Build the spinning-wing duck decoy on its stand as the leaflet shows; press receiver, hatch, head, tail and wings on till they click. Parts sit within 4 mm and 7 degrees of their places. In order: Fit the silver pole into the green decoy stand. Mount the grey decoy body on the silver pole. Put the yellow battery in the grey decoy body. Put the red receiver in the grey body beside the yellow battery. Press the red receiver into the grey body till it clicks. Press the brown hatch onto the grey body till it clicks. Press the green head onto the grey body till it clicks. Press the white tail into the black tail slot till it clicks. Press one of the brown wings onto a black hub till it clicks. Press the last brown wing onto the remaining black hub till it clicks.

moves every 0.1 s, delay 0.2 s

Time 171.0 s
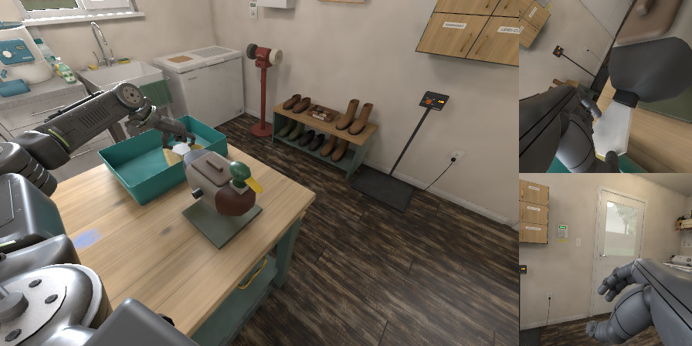C543 R642600277529561573587452506034t512516604i520562605m505562605r492533555l482532550e589615176 L436602387496600508405498468029t508488593i512429592m505462552r491464547l482465543e400559305 E527542

hold
hold
hold
hold
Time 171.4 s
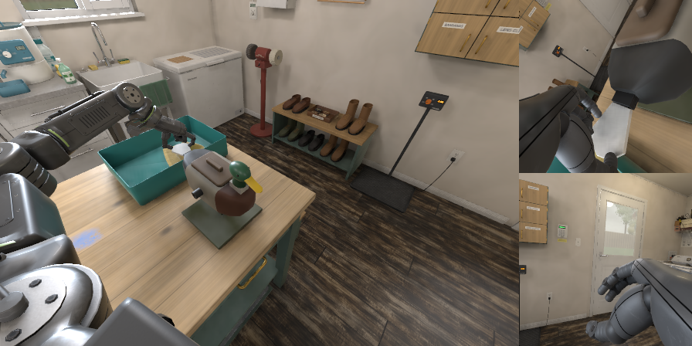C543 R642600277529561573588452506034t512516604i520562605m505562605r492533555l482532550e588615177 L435601387495600508405498468030t508488593i512430593m505462552r491464547l482465543e399559306 E527542

hold
L499504502498501497500t503485495i502516495
L496508504496501495500t500498500i500502500
L496508504496501495500t500501501i500499501
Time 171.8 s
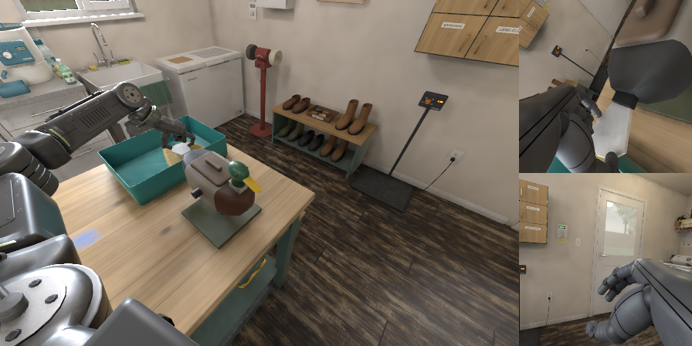C543 R642600277529561573588452506034t512516604i520562605m505562605r492533555l482532550e588615177 L435602388495600507405498468030t508488593i512430593m505462552r491464547l482465543e400559307 E527542

Lt500501503i500498503
L498498501t499502504i500497503
L499491499t499501503i500497503
L499480499
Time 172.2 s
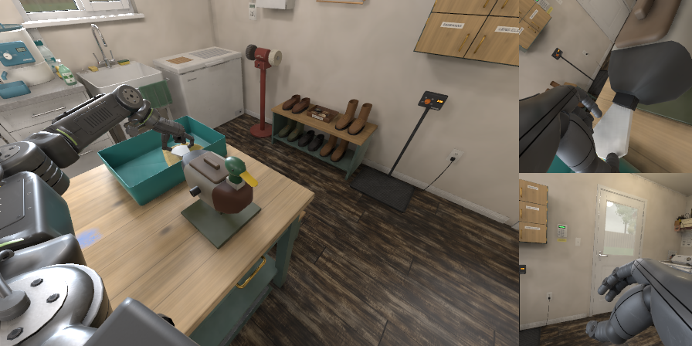C543 R641600278529561573588452506034t512516604i520562605m505562605r492533555l482532550e588615177 L433604389499600504405501469032t508490596i512427595m505462552r491464547l482465543e401561310 E527542

L500469499t501502501i500498503m500501502r500500501l500500501
L501457499t503504500m500501506r500500503l500501503
L501451498t504505501i500499502m500502506r500501504
L501461498t503505500m500501506r500502506l501501504e503488503
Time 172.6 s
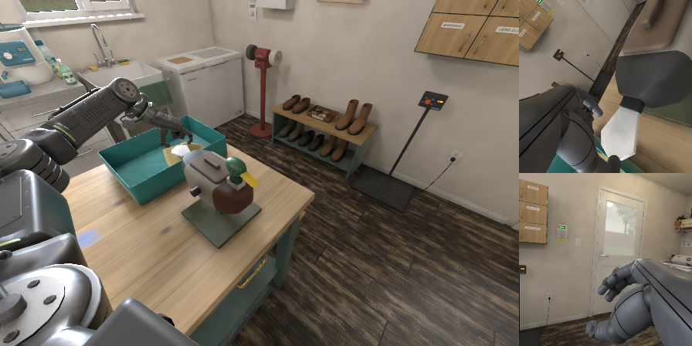C543 R642600278529561573588452506034t512516604i520562605m505562605r492533555l482532550e588615177 L433596389500600504405501469035t509492598i512424598m505463555r491464548l481465544e402559310 E527542

L500476498t502503500m500500505l500500503
hold
Lt501501500m500499502r500500502l500500501
Ll501500501
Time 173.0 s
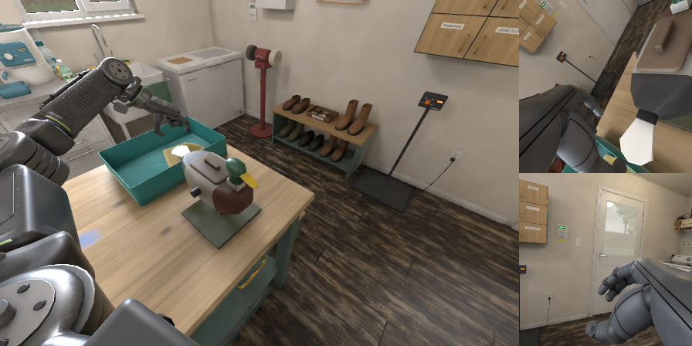C543 R641601278529561574588452506034t512516604i520562605m505562605r492533555l482532550e587616177 L433588389500600504405501469040t512496598i512424599m505464562r491466554l481466548e402557311 E527542

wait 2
Lt500502502i501498502m500500504l500501501
Lt501506504i503493504m499496519
Lt501510505i505490505m499478536
Lt501510503i505490503m500456537
